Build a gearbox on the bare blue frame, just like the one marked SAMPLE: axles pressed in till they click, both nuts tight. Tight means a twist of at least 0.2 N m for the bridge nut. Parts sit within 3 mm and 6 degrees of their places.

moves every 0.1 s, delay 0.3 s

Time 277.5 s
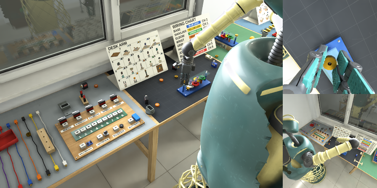C542 R568732544500600500518500598021e654591546

R500500499500540500504e494495498
R500500499500549500500
R500500499499551500500e493494498
R500500499499551500500e493494498
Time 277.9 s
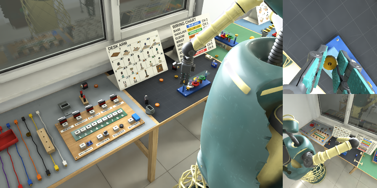C542 R568732544500600501548499588021e653590545

R500500499500551500500e491492497
R500500498500551500500
R499500498500551500500e489490496
R499500498500551500500
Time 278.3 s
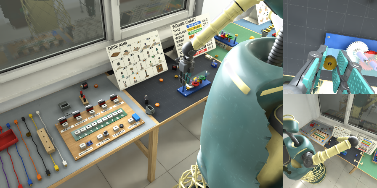C542 R568732544500600500596500529021e649586544

R499500498500551500500e486489495
R499500498500551500500
R499500498500552500500e483487494
R499500498500553500500
